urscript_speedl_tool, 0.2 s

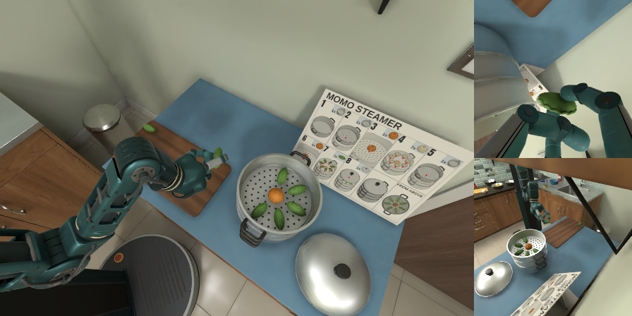R -51 515 279, 51 58 64, 2 -75 66, 31, tips 0 30 107, 17 10 152, -18 11 152. Base. Camera 739, 1 87 49, 100 -1 0

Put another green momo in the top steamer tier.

speedl(in_tool([-0.192, -0.019, 0.075, 0.42, 0.50, -1.10]), a=5)
rq_move(227)
set_thumb([0.000, 0.000, 0.000])
set_index([0.000, 0.000, 0.000])
set_middle([0.000, 0.000, 0.000])
set_base([0.000, 0.000, 0.00])
